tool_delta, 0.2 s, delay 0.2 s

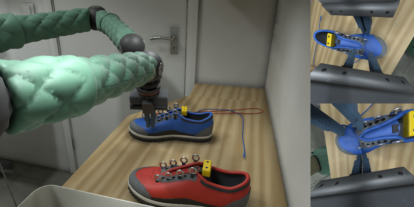R -20 390 776, 2 96 27, 100 0 -9, 4. L -23 360 854, 28 90 -33, -93 34 13, 36. Base. Camera 467, 0 38 92, 100 1 0

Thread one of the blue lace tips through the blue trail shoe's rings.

R498500497499495502496 L496500498500500500500 B500500500
